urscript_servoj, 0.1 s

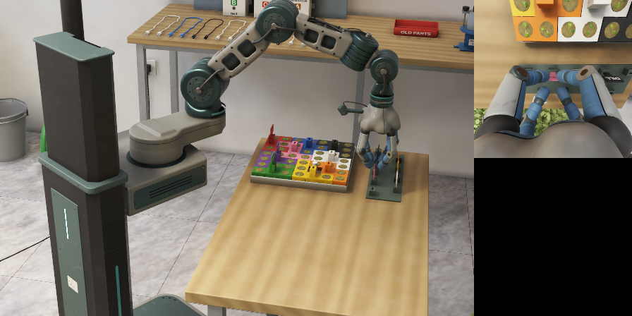R joints 2 54 39 78 -1 63 -45, 485 -393 874, 0 0 -100, 98 -18 0, 26, tips 0 -22 158, 22 0 158, 0 23 157, -22 0 158. Torso joints 538. Base. Camera -1010 -1463 1740, 61 66 -43, 73 -68 1
servoj([0.0417, 0.9408, 0.6780, 1.3581, -0.0091, 1.1041, -0.7927])
rq_move(214)
set_thumb([0.000, -0.022, 0.158])
set_index([0.022, 0.000, 0.158])
set_middle([0.000, 0.023, 0.157])
set_ring([-0.022, 0.000, 0.158])
set_torso([0.538])
set_base([0.000, 0.000, 0.0000])

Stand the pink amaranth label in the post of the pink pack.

servoj([0.0309, 0.9489, 0.7011, 1.3803, 0.0029, 1.0520, -0.7919])
rq_move(227)
set_thumb([0.000, -0.017, 0.158])
set_index([0.017, 0.000, 0.158])
set_middle([0.000, 0.018, 0.157])
set_ring([-0.017, 0.000, 0.158])
set_base([0.000, 0.000, 0.0002])
